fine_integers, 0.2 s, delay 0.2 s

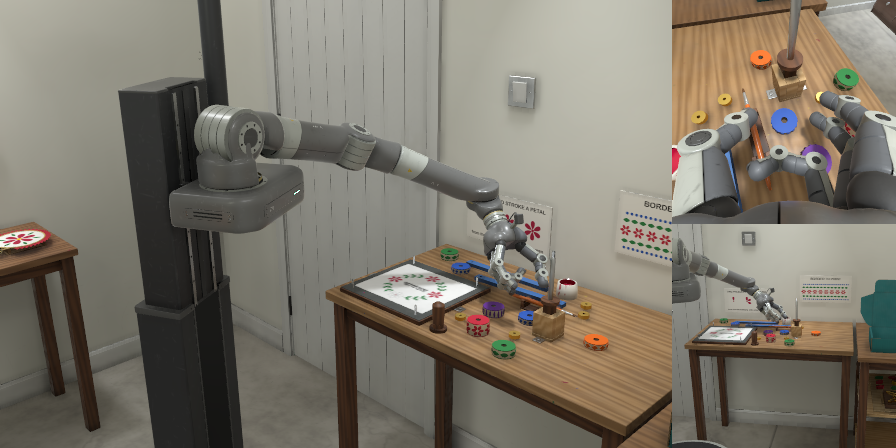R 642 400 91, 53 -57 -63, -73 -68 0, 72, tips 0 -49 176, 30 55 178, 0 46 178, -30 -25 119. Base. Camera 861 -1340 853, -37 87 -33, 93 38 -3
64202,39996,9139,23513,-10255,11149,7165,0,-4855,17561,3035,5465,17787,0,4641,17789,-3034,-2530,11889,0,0,0

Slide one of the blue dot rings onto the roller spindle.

65606,37400,8100,25787,-9332,9348,7143,0,-4832,17525,3034,5543,17843,0,4645,17782,-3034,-2517,11918,1,0,1
